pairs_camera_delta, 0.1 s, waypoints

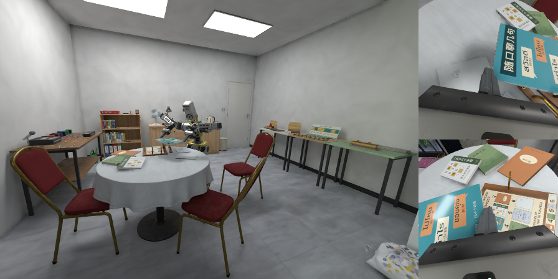R -549 -23 1828, -50 73 -47, -77 -13 63, 0. L -264 12 1720, -47 76 -45, -81 -17 56, 0. Base. Camera 537, 3 -98 -20

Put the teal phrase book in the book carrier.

R: position x=-20 y=-16 z=+30 rotation rx=-0.6 ry=+5.7 rz=-0.4 grip=+1 | L: position x=-65 y=-15 z=+8 rotation rx=-0.3 ry=+8.9 rz=+3.7 | base forward=+0 left=+0 turn_left=+0.0
